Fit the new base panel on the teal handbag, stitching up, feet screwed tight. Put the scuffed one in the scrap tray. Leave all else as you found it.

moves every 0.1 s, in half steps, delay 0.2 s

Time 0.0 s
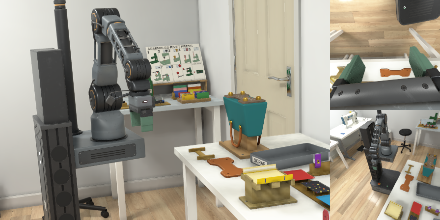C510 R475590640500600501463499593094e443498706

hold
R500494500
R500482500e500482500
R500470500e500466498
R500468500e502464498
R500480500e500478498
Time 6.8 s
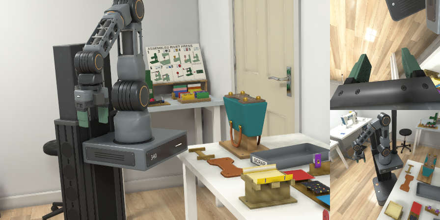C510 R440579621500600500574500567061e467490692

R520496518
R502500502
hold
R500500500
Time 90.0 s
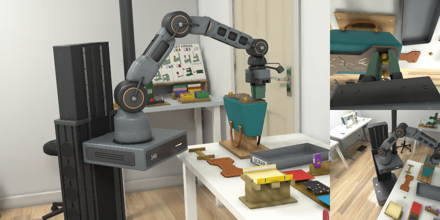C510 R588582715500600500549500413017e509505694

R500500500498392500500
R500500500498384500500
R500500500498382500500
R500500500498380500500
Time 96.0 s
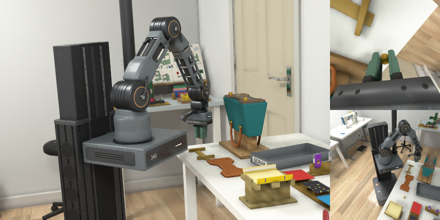C510 R531632756500600499423500564017e500510721

R500512500
hold
hold
R500500500
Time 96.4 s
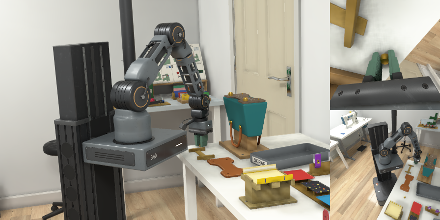C510 R531639756500600500426500567017e503515725

hold
hold
hold
R500500500500500500517
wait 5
R500492500500502500500
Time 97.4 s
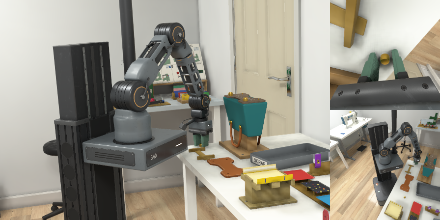C510 R531639756500600500426500567034e503515725

R500470500500506500500
R500442498500522500500
R500416498500554500500
R504398498500584500500
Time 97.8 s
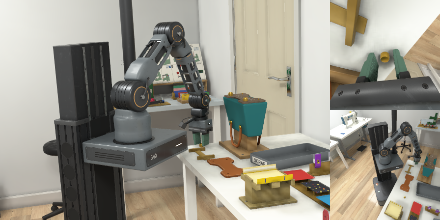C510 R531635756500600500429500570034e500511722

R508390499500600500500
R512386499500608500500
R516384496500612502500
R522386496502612502500
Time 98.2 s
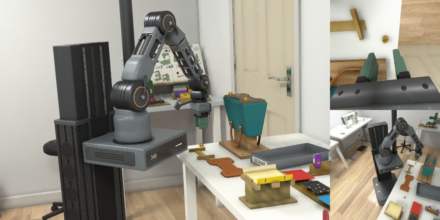C510 R532612756501600500485500599034e491500711

R530388495502612500500
R540392496500612500500
R554398494500612500500
R568412493500610500500
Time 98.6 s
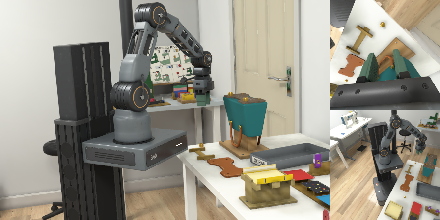C510 R537590755500600501555499584034e485495704

R581436489500612500500
R585470489500612500500
R581508489502612500500
R565538491502606500500
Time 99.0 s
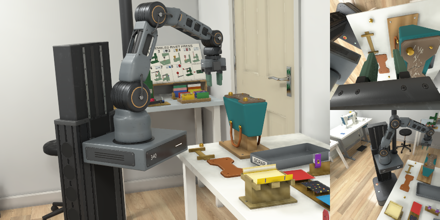C510 R550571754500600500599500515034e488495702

R540556496500592500500
R516556498500570498500
R504542500500538498500
R500524500
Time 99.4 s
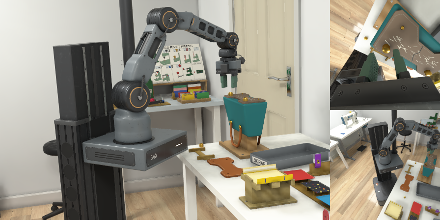C510 R564577752499600500581500441034e498501706

R500510500502502500500
hold
hold
R500500500
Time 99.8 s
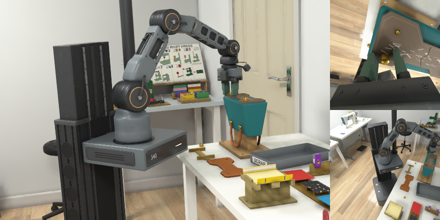C510 R565583752500600500569500428034e499502706

R500500500500498500466
R500500500500496500500
R500500500498494500500
R500500500498494500500
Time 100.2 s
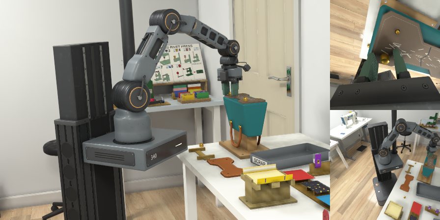C510 R565583752500600500570500429034e499502706

R500500500500484500500
R500500498500458500500
R500500498500430500500
R500500498500404500500
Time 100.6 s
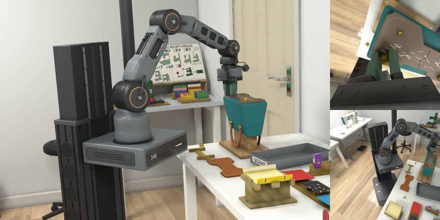C510 R565583752500600500581500441018e499502707

R500500498498388500500
R498500498498380500500
R498500498498380500500
R498500498498382500500
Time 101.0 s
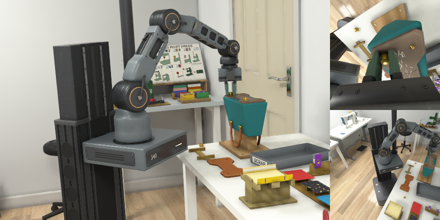C510 R565583752500600500599500517017e499502706

R498500498498382498500
R498500498498382498500
R498500498496380498500
R498500498496380500500
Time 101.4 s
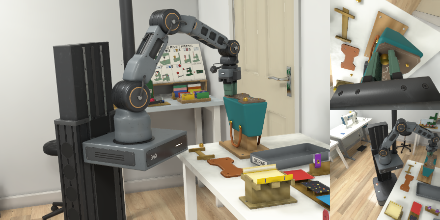C510 R565583752500600501549499587017e499502706

R498500498496380500500
R498500498496382500500
R498500498496382500500
R498500498496382498500
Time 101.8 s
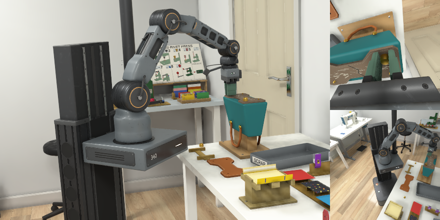C510 R565583752500600501462499592017e499502706

R498500498496380498500
R498500498496380498500
R500500498496380496500
R500500498496380496500
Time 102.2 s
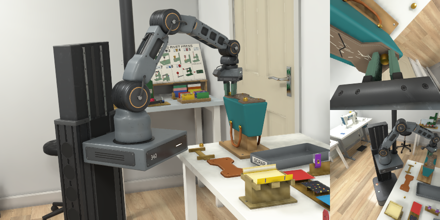C510 R565583752499600501408499539017e499502706

R500500498498382496500
R500500498498382498500
R500500498498382498500
R500500498498382498500
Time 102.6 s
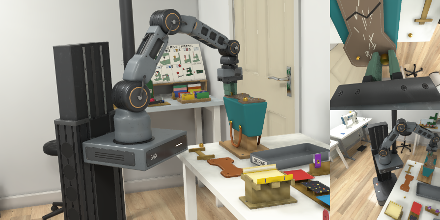C510 R565583752499600500412499452017e500502707

R500500498498380498500
R500500498498380498500
R500500498498388500500
R500500498498406500500
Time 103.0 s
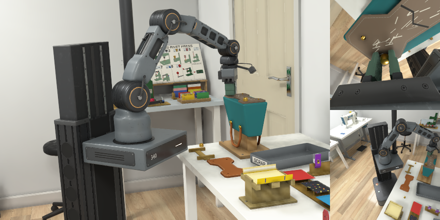C510 R565583752500600500493500400017e499502707

R500500498498434500500
R500500498498466498500
hold
hold
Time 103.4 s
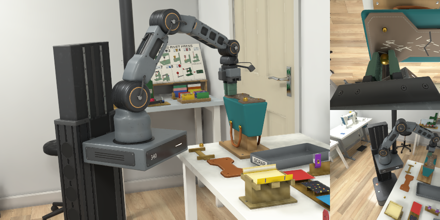C510 R565583752500600501542501409017e499502706

R500500498498504500510
R500500498498508500507
R500500498498508498500
R500500498498512498500
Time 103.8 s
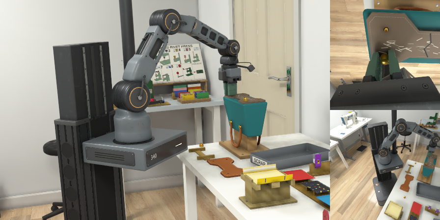C510 R565583752500600501542501409017e499502706

R500498500500534500500
R500498500500562500500
R500500500500590500500
R498500500502610500500
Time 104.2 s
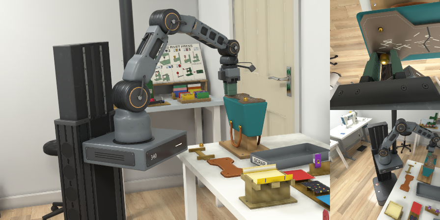C510 R565583752500600500524500403024e499502706

R500500500502616500500
R500500500500618500500
R500500500500618500500
R500500500502618500500
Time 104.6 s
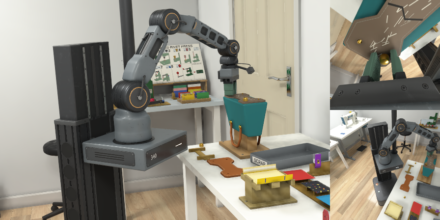C510 R565583752500600500437500423024e499502706

R500500498502620500500
R500500500502620500500
R500500500500618500500
R500500500500618500500
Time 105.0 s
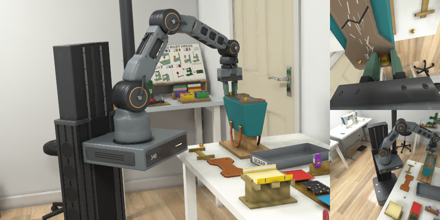C510 R565583752500600500400500501024e499502706

R500500500502620500500
R500500500502620500500
R500498500502618500500
R500500500502618500500
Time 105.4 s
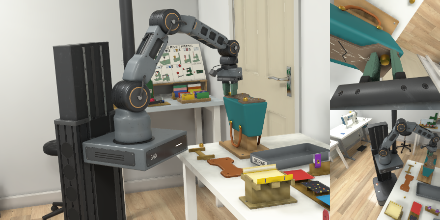C510 R565583752500600500438500579024e499502706

R500500500502620500500
R500500498500620500500
R500500500500618500500
R500500500502618500500
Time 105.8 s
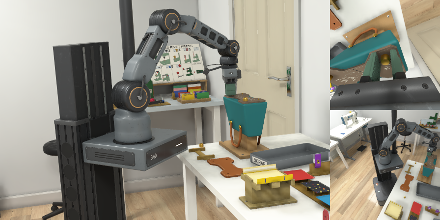C510 R565583752500600500523500597024e499502706

R500500500502620500500
R500498498502620500500
R500500500502618500500
R500500500502618500500
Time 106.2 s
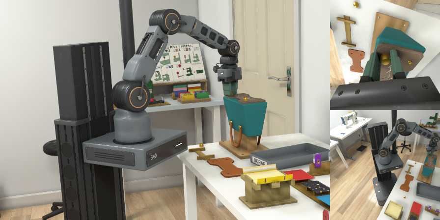C510 R565583752500600500585500553024e499502707

R500500500500618500500
R500500500500616500500
R500500500502600500500
R500500500502576500500
